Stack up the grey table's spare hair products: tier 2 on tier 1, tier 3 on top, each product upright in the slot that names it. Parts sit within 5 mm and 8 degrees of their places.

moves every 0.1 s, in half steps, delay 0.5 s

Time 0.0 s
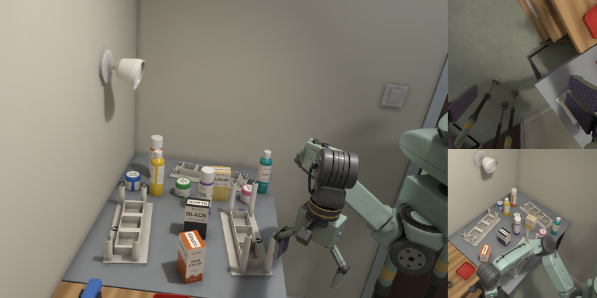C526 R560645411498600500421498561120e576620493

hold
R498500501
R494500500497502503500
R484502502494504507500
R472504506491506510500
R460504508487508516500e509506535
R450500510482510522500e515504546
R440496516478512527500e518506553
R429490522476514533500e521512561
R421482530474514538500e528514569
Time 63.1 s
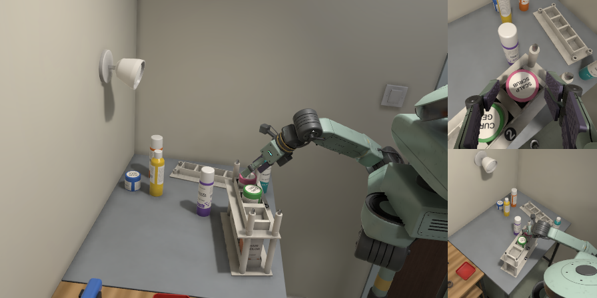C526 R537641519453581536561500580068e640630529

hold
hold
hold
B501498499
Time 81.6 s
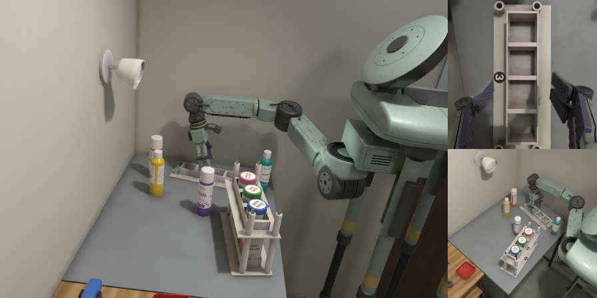C526 R502685598533594493481500402084e572628598

hold
R500504500
hold
hold
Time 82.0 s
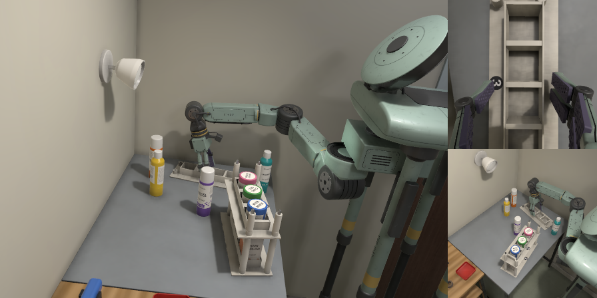C526 R504694598534594494481500402079e574632600

R500500500
hold
hold
R500470500500502500500
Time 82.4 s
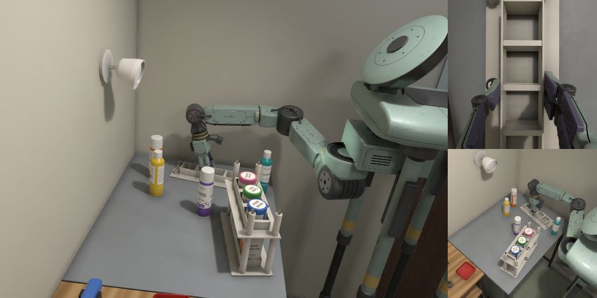C526 R505695598534594494481500402058e574633600

R500438498500506500500
R498406494500518500500
R495390488500530500500
R490384475500536500500
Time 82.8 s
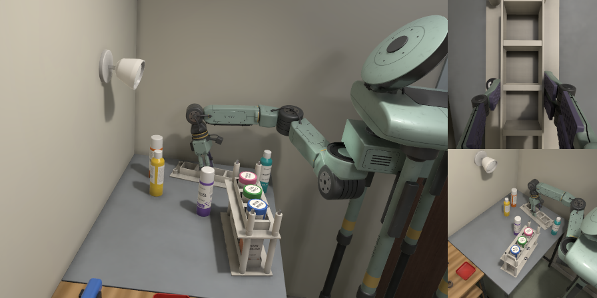C526 R505695598534594494481500402057e574633600

R486386461500536500500e489442477
R483394447500536498500e486444473
R480402437500536500500e484450473
R478406429500536500500e486454473
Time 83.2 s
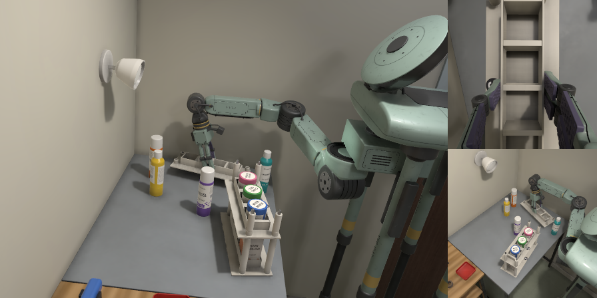C526 R504682597533594491472500404057e575628599

R481410423500538500500e490452473
R485414417498538500500e494452474
R491422413498536500500e504454474
R506430408498536500500e513468485
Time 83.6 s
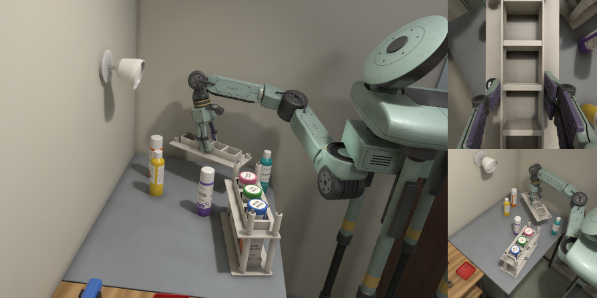C526 R501657587529594482446501416057e572614594

R522442405500536500500e522482499
R542462406500536500500e537504518
R560478410498536500500e544524533
R574494414498536500500e549540541
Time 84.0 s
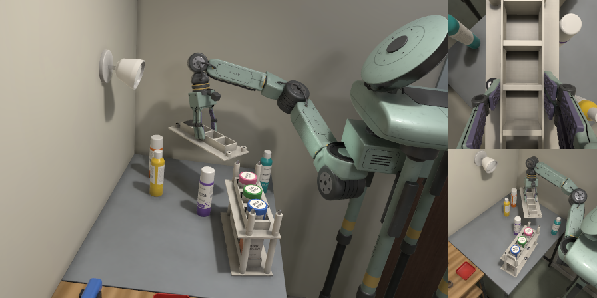C526 R498641572523594475427500432057e571607590

R581504417498536500500e556530536
R582512415498536498500e552526529
R578516413496534498500e551512519
R570516408498524500500e527512512
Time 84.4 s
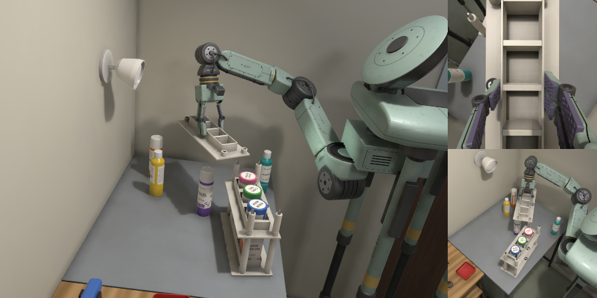C526 R503631552516594471412500453057e576602589

R562512404498512500500e502512506
R557512397498504500500e470518502
R548510399e456512495
R540510410e450508491
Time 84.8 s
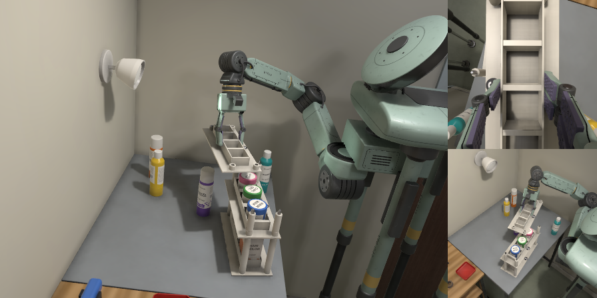C526 R520632534508594468403500478057e587608596

R528508432e448514491
R514504463e462516496
hold
hold
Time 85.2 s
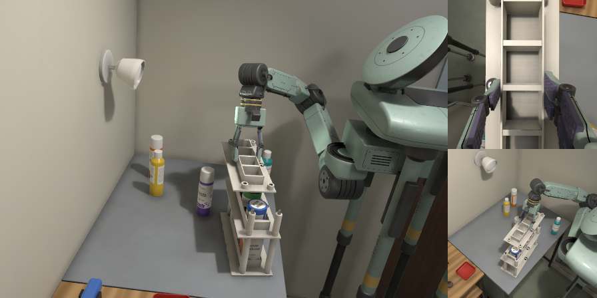C526 R532635515504594467401500487057e588610597

hold
R498508500
R498518498
R500526498
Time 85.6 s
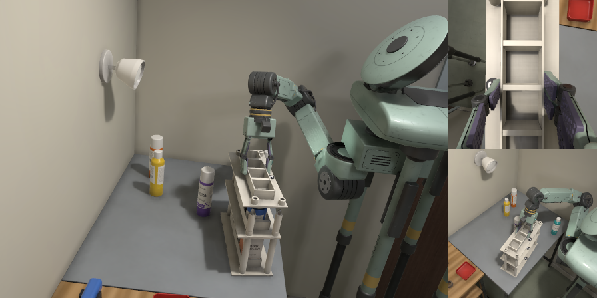C526 R537637503505594467401500486057e578612595

R500526500
R500520502
R500512500
R500506500
